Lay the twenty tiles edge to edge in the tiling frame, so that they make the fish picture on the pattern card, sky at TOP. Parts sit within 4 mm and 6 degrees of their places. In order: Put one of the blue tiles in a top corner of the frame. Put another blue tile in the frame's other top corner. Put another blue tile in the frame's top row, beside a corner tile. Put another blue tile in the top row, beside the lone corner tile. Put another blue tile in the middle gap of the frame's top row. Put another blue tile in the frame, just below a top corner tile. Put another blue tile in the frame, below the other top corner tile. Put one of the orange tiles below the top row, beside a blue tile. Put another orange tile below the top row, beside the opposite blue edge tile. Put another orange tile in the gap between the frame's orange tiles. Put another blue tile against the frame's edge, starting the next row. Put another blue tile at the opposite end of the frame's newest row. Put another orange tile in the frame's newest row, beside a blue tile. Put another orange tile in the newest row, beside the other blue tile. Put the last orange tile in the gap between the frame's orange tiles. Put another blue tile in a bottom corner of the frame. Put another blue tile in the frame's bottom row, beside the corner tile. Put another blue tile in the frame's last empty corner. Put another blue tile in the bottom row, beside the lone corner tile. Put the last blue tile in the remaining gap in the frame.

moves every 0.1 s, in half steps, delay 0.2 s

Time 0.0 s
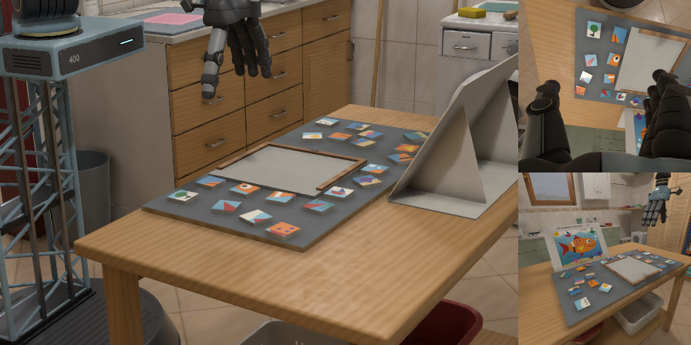C521 R483601653500600500544500590152t500408676i530590678m500590678r470590678e404458696

hold
R500506500
R500518500e500518500
R500536500e500536500
R498548500e500546498
R500550500e502546498
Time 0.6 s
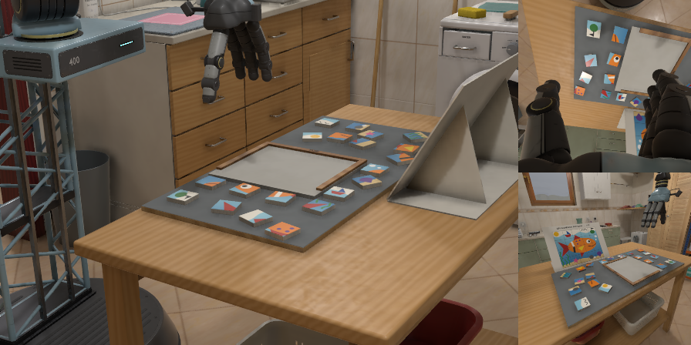C521 R483605653500600500544500590152t500408676i530590678m500590678r470590678e405462696

R500550500e502546498
R500546500e502544500
R500536500e498540502
R500518500e493530507
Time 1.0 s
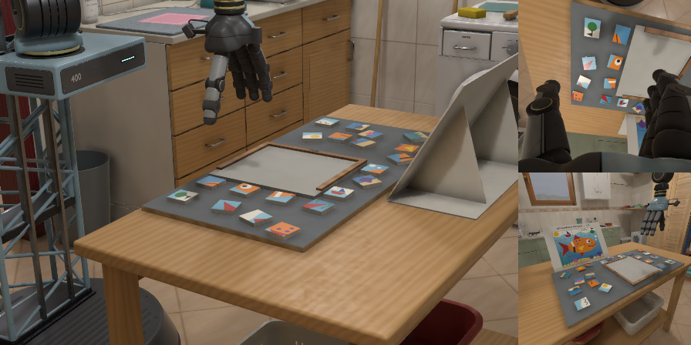C521 R483617653500600500544500590152t500408676i530590678m500590678r470590678e405472695

hold
hold
hold
hold
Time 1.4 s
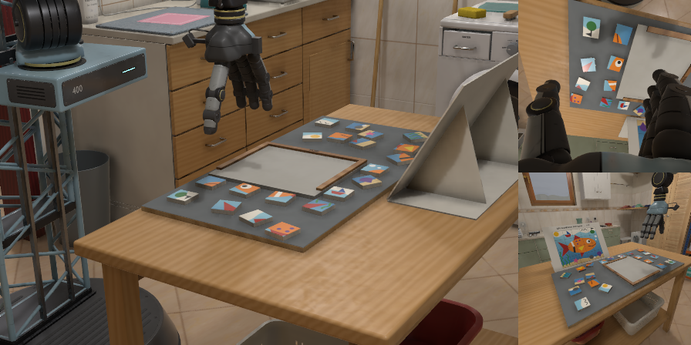C521 R483618653500600500544500590152t500408676i530590678m500590678r470590678e404476696

hold
Ri500503499r500503499
Ri500513494r500513494
Ri500520490r500520490
Ri500528483r500528483
Ri500522485r500522485
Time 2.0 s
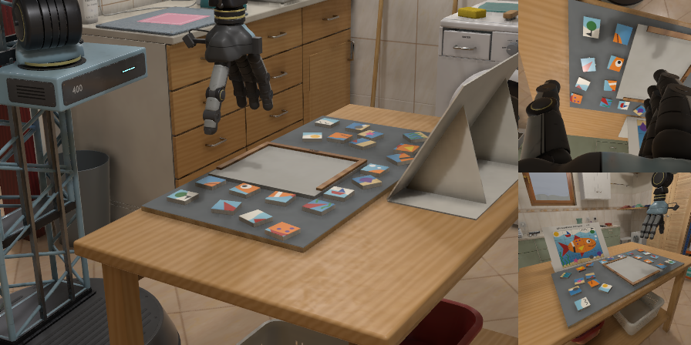C521 R483618653500600500544500590152t500408676i530601673m500590678r470601673e404476696

Ri500512491r500512491
Ri500506494r500506494
hold
hold
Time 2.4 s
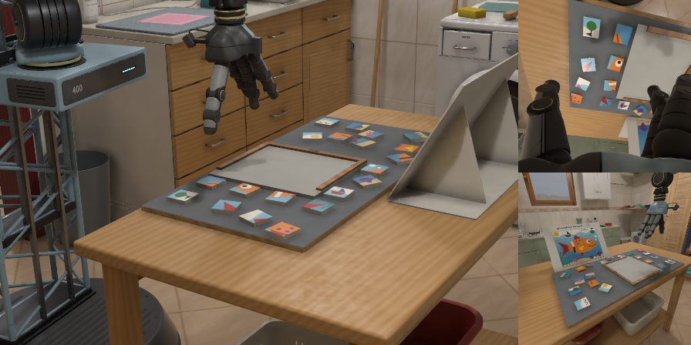C521 R483618653500600500544500590152t500407676i530622660m500590678r470622660e404476696

R498504500500504500500t500504500m500497500
R494508501500508500500t500507500m500493500
R488514500500518500500t500510500m500490500
R482520500502528500500t500510500m500490500
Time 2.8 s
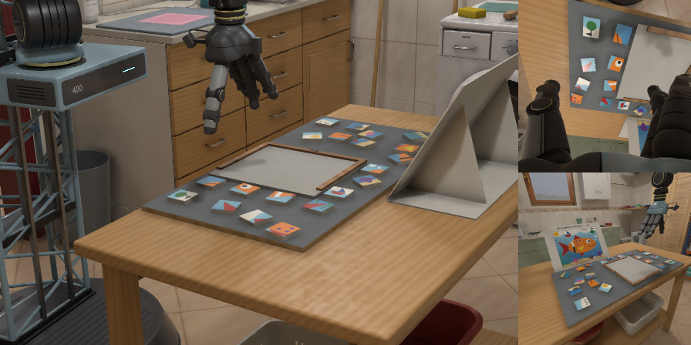C521 R483619653500600500546500589152t500410676i530619662m500588678r470619662e404476696

R478528501502538500500t500510499m500490499
R474534502502546498500t500508499m500490499
R472538502502548498500t500507500m500489500
R470538500500548500500t500506500m500489500
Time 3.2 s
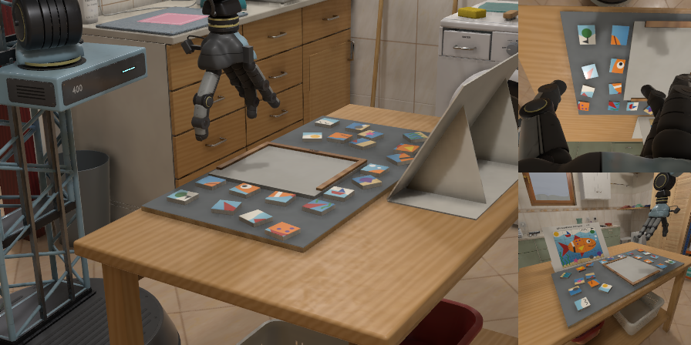C521 R479624653501600501565499576129t500422676i530619662m500575678r470619662e405476696

R470538500500550500500t500507500m500489500
R472536502500550498500t500507500m500489500
R470536502502548498500t500508500m500489500
R470538502502548498500t500508499m500488500
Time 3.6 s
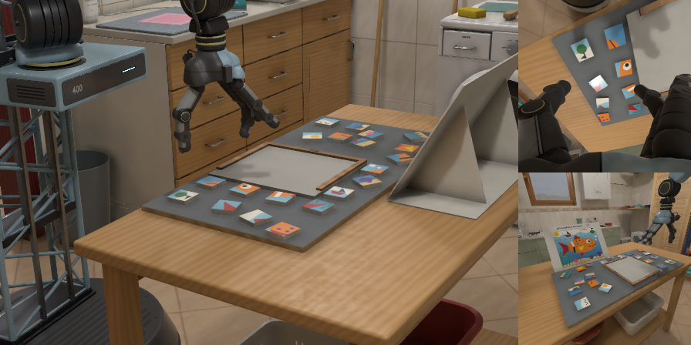C521 R473632653502600501589498546109t500429676i530619662m500561678r470619662e408477696

R472538502500548498500t500509500m500488498
R470536502500548498500t500509499m500488492
R470536502500548498500t500509500m500489487
R470536502500548498500t500509500m500490485
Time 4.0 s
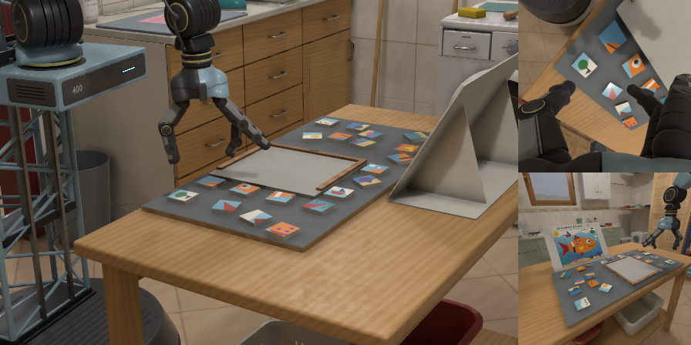C521 R466641654505600500600495507082t500439676i530619662m500545675r470619662e410478695

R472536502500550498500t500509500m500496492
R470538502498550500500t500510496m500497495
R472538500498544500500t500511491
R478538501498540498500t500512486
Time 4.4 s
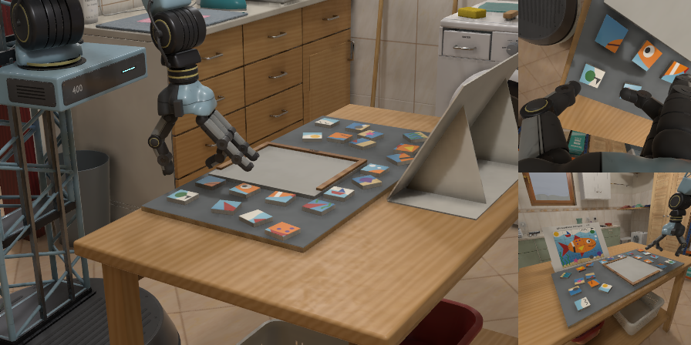C521 R459650654505600498595494469063t500449675i530619662m500535662r470619662e414480695

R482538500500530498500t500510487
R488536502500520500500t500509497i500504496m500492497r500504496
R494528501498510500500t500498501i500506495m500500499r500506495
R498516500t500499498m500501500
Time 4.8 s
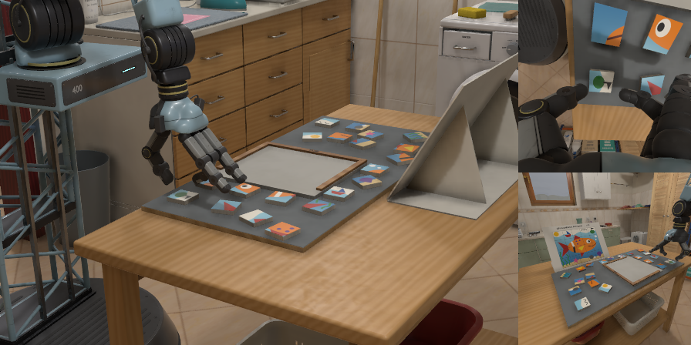C521 R456657654506600497586493449048t500462662i530619662m500534661r470619662e419484692

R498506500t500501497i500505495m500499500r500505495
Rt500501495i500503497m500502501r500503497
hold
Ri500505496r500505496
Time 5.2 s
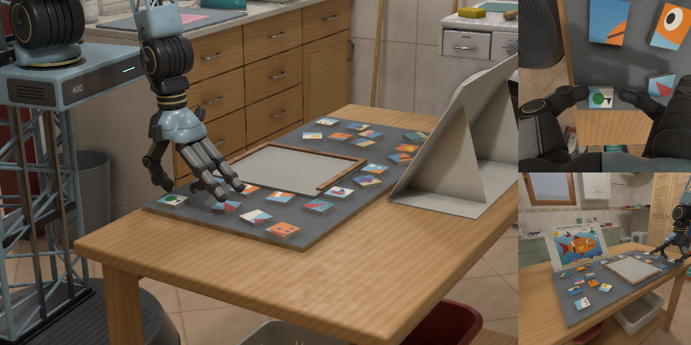C521 R455660654506600496584493447044t500464659i530622660m500532660r470622660e421485691

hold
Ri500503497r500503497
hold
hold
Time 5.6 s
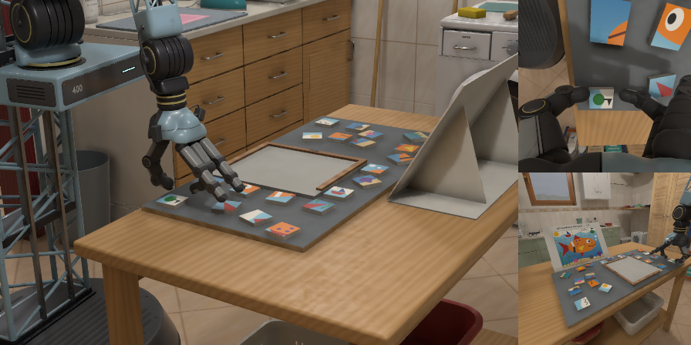C521 R455660654506600496584493447046t500464658i530625657m500534660r470625657e421485691

R492502489
R483504480
R479506477502498500500
R481506478
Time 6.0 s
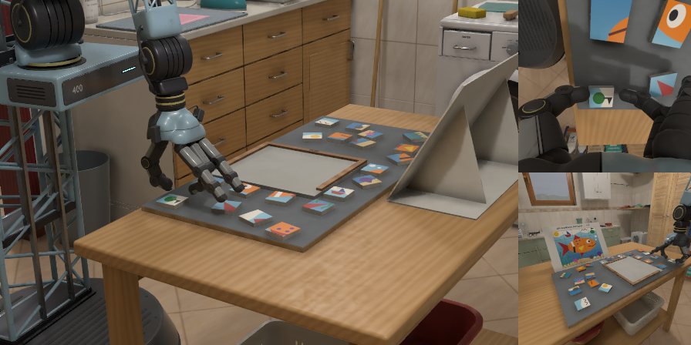C521 R453660652506600496584493447047t500464658i530625656m500534660r470625656e420485689

R488504485
hold
hold
hold
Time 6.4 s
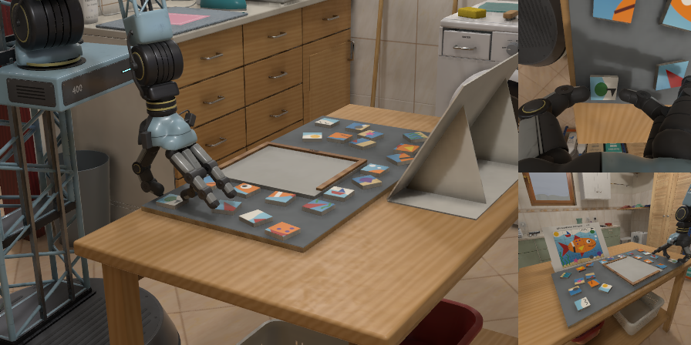C521 R451661649506600497585493448047t500464658i530625656m500534660r470625656e417486686

hold
R500508502
R500514502
R500512500
hold
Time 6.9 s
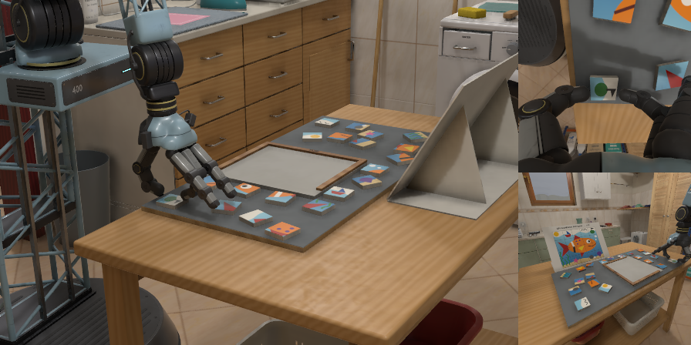C521 R451662649506600497585493448047t500464658i530625656m500534660r470625656e418487685

hold
hold
Rt500502500m500496500
Rt500504500m500495500
Rm500495500
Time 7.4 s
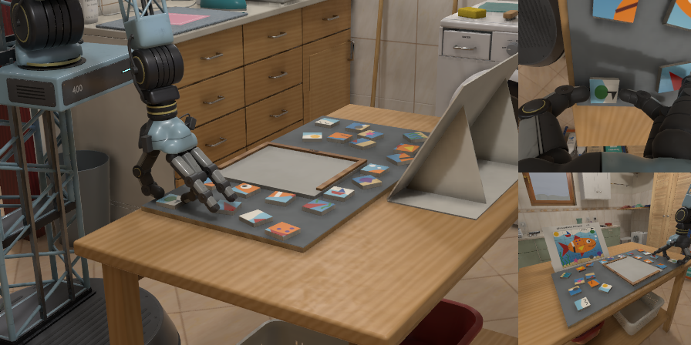C521 R451663649506600497585493448046t500464658i530625656m500533660r470625656e418488685

Rt500504500m500496500
Rt500501500i500499501m500499499r500499501
Rt500502500i500495504m500497499r500495504
R500498500i500493506r500493506
R500492500i500493506r500493506
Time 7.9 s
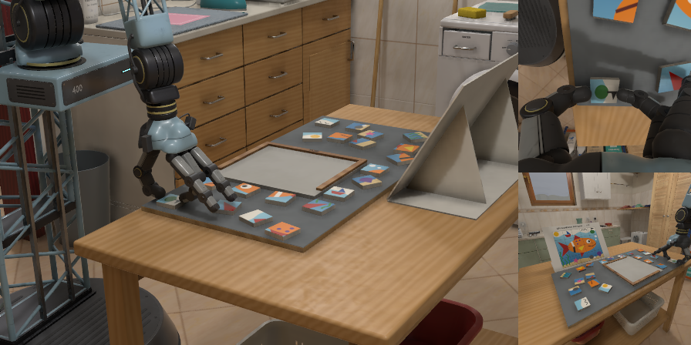C521 R451663649506600497585493448040t500467658i530625657m500530660r470625657e418487685

R500484500i500494505r500494505
R500476500
R506470503500496500500i500496503m500498499r500496503
R519466509500490500500
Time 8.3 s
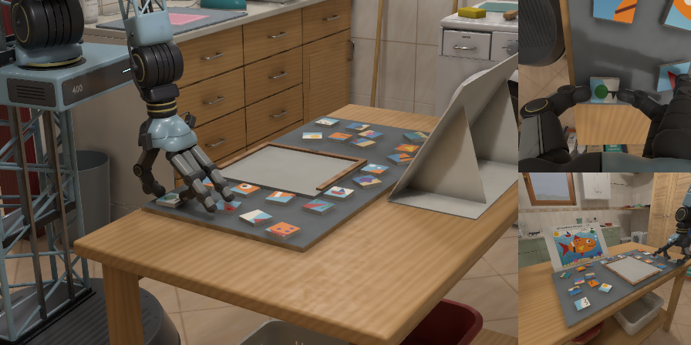C521 R451661649506600497585493448039t500467658i530617663m500530660r470617663e417485687

R543472520500480500500
R569486535500468500500
R591496548500456502500
R609500556500446502500
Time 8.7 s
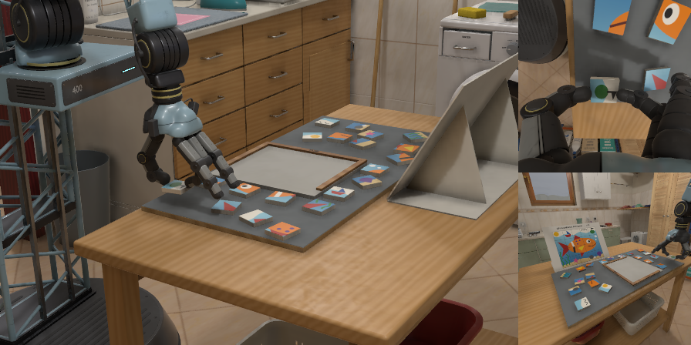C521 R459655654506600497592493461039t500467658i530614666m500530660r470614666e418483692

R617500561500442500500
R621500562502442500500
R619500562502442500500
R621500562500442500500
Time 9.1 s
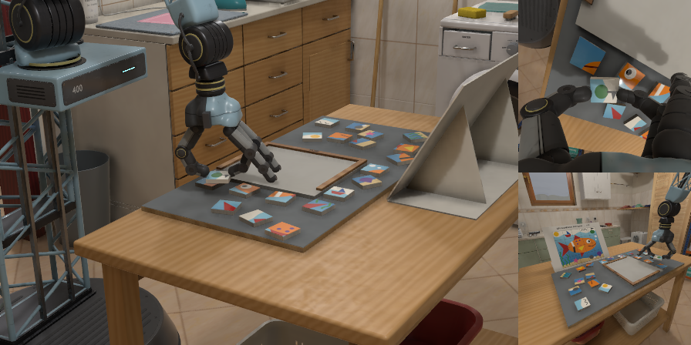C521 R484655666505600500600495502039t500467658i530614666m500530660r470614666e428487695

R619500562500442500500
R619500562500442498500
R619500562500444498500
R621500562500444500500
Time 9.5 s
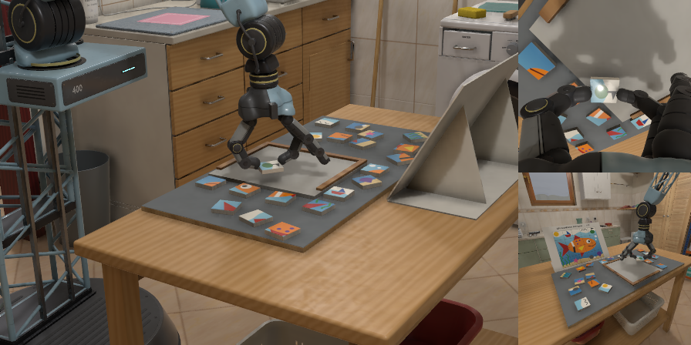C521 R507655678504600502592496540039t500467658i530614666m500530660r470614666e440494696

R615500559500446500500
R600500553500450498500
R578502542500462498500
R552506527502476498500
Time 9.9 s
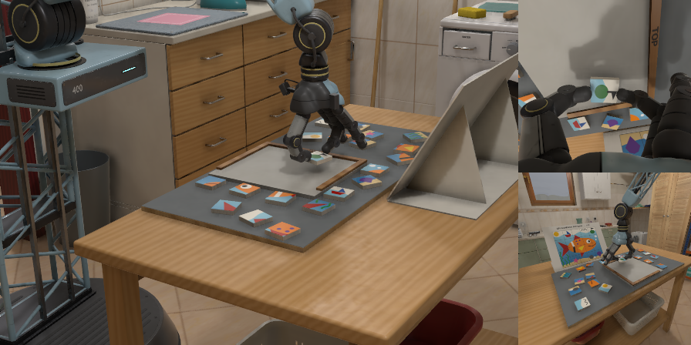C521 R532655691502600503568496573039t500467658i530614666m500530660r470614666e452504697

R528508512502488498500
R509506505500496498500
R500504502
hold
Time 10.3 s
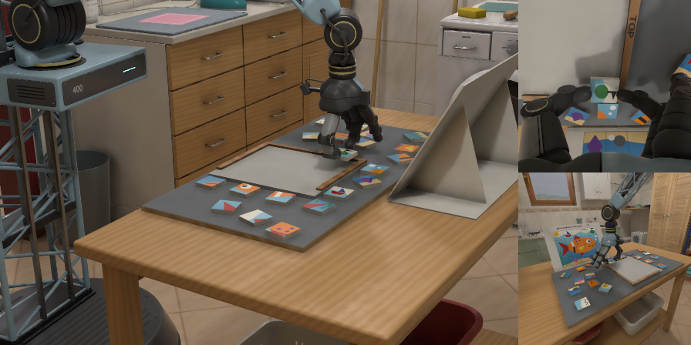C521 R542656696502600504555496584039t500467658i530614666m500530660r470614666e456508697

hold
hold
hold
hold
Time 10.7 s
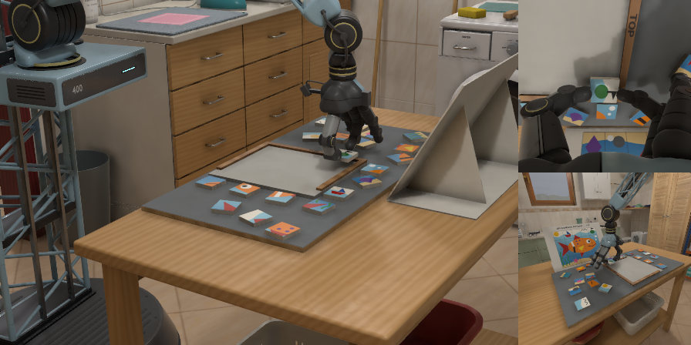C521 R542656697502600504555496583039t500467658i530614666m500530660r470614666e456508697

R498502502
R497504505
R499508504
R500512502
R502514500
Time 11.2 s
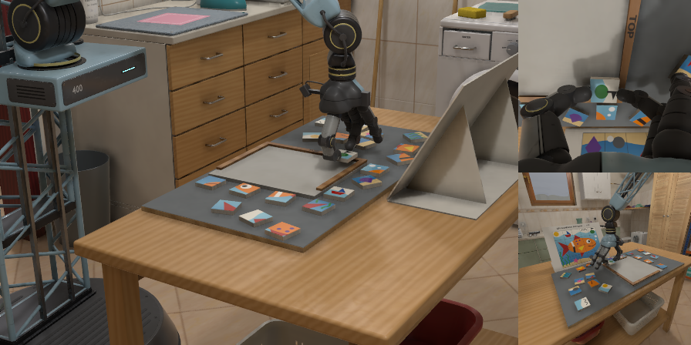C521 R541657697502600504555496583039t500467658i530614666m500530660r470614666e456509697

R502512500
R504506501
R504504501498498500500
hold
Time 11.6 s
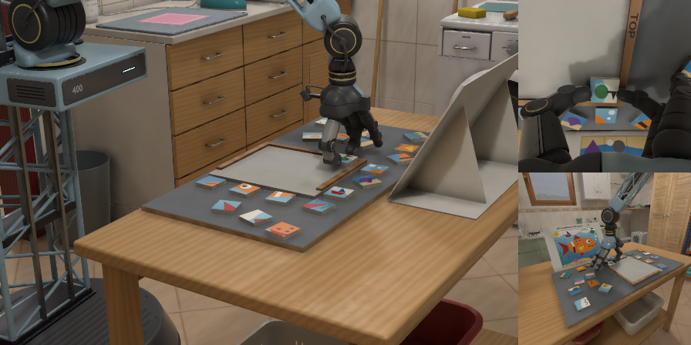C521 R542660697502600504555496583039t500467658i530614666m500530660r470614666e458510697

R500500502500500500500
hold
hold
R500498500t500501499m500499500
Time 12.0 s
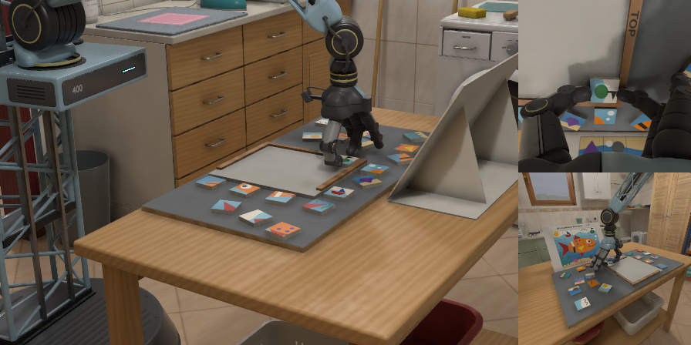C521 R542660697502600503555496584039t500467658i530614666m500530660r470614666e458511697

Rt500501500m500501500
R500494500t500499500
R500490500m500501500
R500482500t500498500m500502500
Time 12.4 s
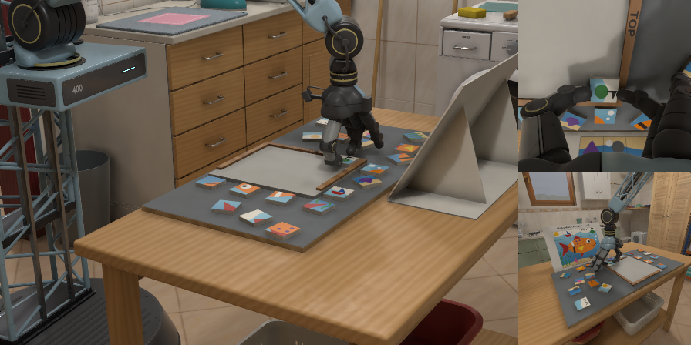C521 R543659697502600503555496584040t500467658i530614666m500530660r470614666e458510697

R500476502500502500500t500497500i500503497m500504500r500503497
R496476513500508500500i500507495r500507495
R492482529500516500500i500509493r500509493
R483490557500532500500i500507494r500507494
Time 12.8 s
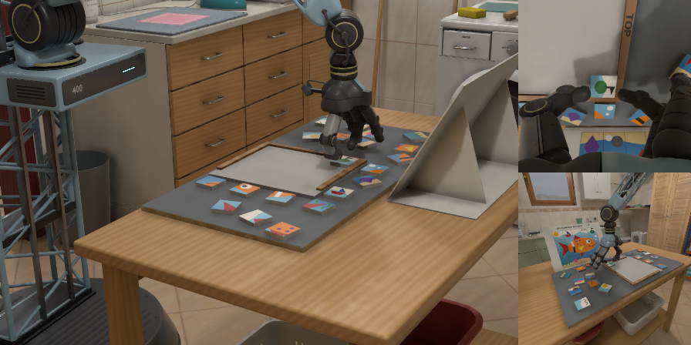C521 R542655699503600503557496582045t500464658i530617664m500533660r470617664e456507699

R477496582500546500500i500503497r500503497
R469498601500558498500i500504496r500504496
R465498612502564498500i500503497r500503497
R465498612502562500500
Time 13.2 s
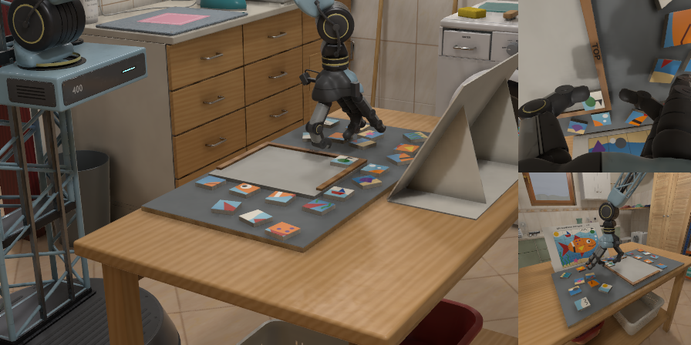C521 R538654715504600502580495560047t500464658i530620661m500534660r470620661e456501713

R468498605500558500500i500503497r500503497
R471504601500556500500i500503497r500503497
R473510597500554498500i500506495r500506495
R476518578500544498500
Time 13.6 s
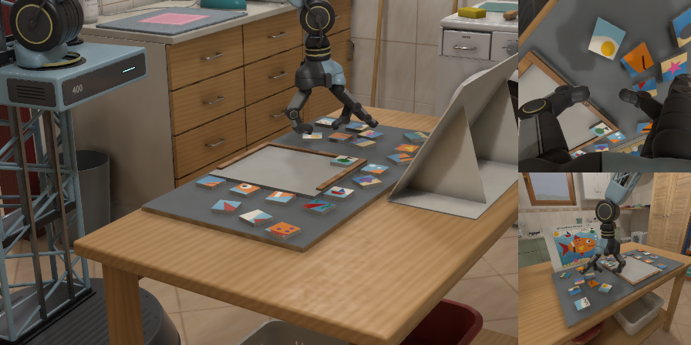C521 R531654738506600501598494519047t500464658i530618663m500534660r470618662e455495733

R483524553500530500500i500507493r500505496
R490522528500516500500i500503497r500503497
R497514510i500502498
R499506504i500504496
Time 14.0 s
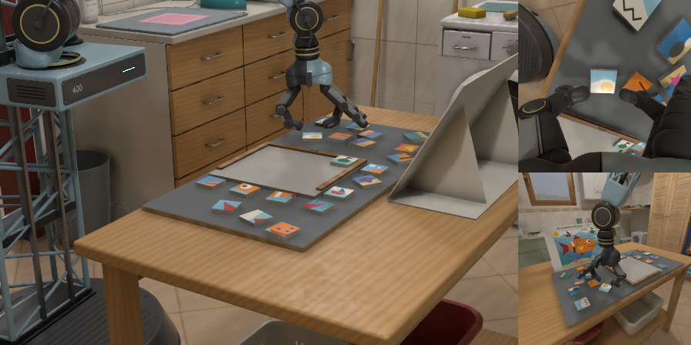C521 R527659751507600499600493493047t500464658i530622660m500534660r470623658e456495746

hold
Ri500504496
Ri500503497
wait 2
R502512500i500503497
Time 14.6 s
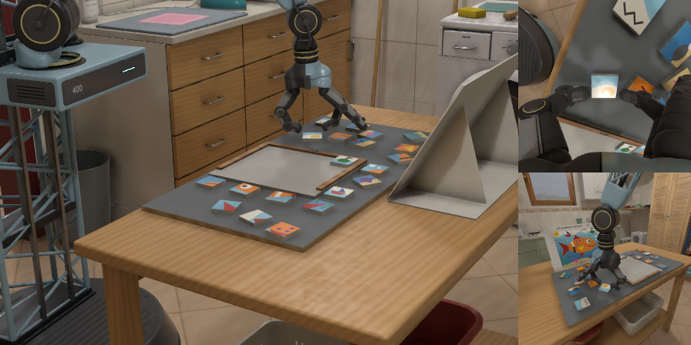C521 R527660751507600499600493494047t500464658i530621660m500534660r470624657e457496747

R502522502
R502518502
Ri500503497
hold
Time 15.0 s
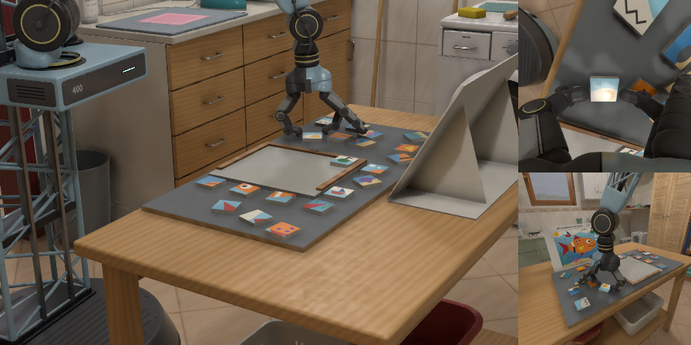C521 R527663751507600499600493494047t500464658i530621661m500534660r470624657e459498747

hold
Rt500501500i500505496m500498500
R498500500t500504500m500495500
Rm500495500
R500500500m500495500
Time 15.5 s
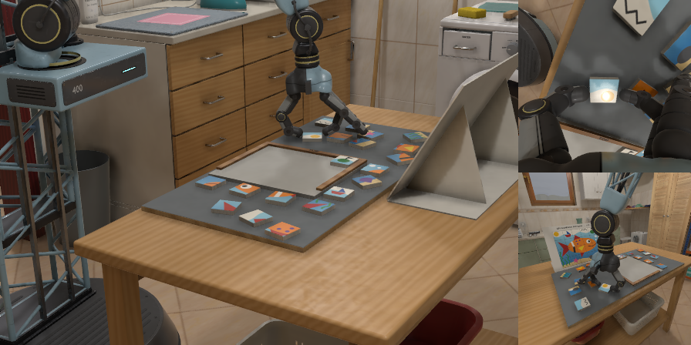C521 R527663751507600499600493494045t500464658i530623659m500532660r470624657e459498747

Rt500504500
Rt500502499i500499500m500498499r500499501
Ri500497503r500495504
R500494500t500502499i500494505r500493506
R500488500i500493506m500497499r500492506
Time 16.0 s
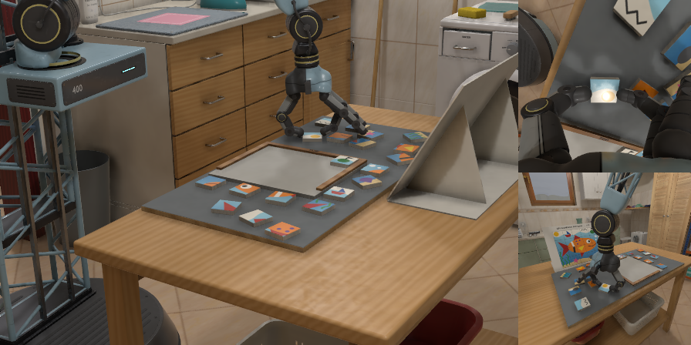C521 R527663751507600499600493494039t500467658i530623658m500530660r470622659e459498747

R500480500i500496503r500494505
R500474498
R495466495500490500500
R491466491500476502500
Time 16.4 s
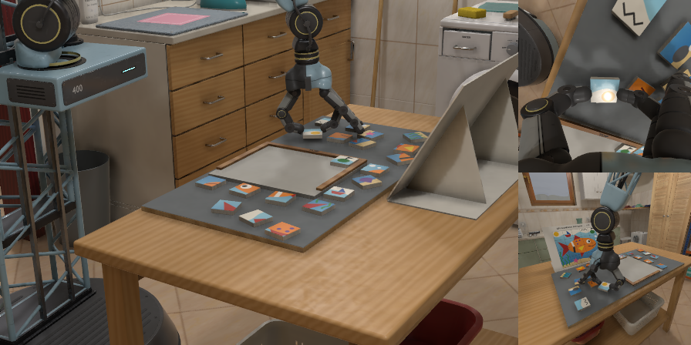C521 R527659751507600499600493494039t500467658i530614666m500530660r470616664e456495747

R486476484500454502500
R478492475500434502500
R471500468502420502500
R469500464502410502500
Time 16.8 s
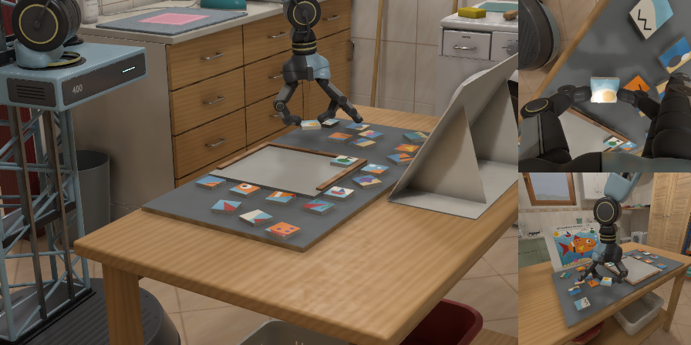C521 R523654747506600502594494534039t500467658i530614666m500530660r470615665e452492738

R469498464502406500500
R467500464500406500500
R467500464500404502500
R467500464500402502500
